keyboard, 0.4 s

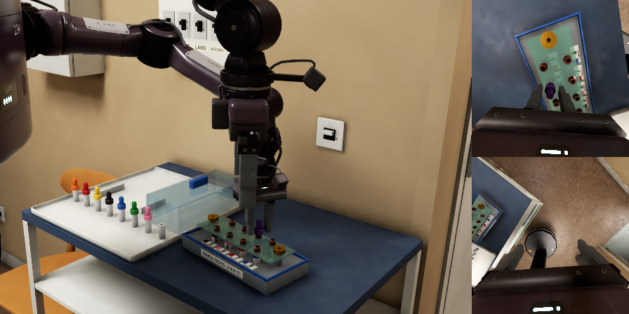R 16 265 699, 0 100 0, 5 0 -100, 110. L 62 538 1122, 0 100 0, -94 0 -35, 32. Base. Camera 620, 1 31 95, 100 -2 0

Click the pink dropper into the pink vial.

L> a11 r44 w5 e2
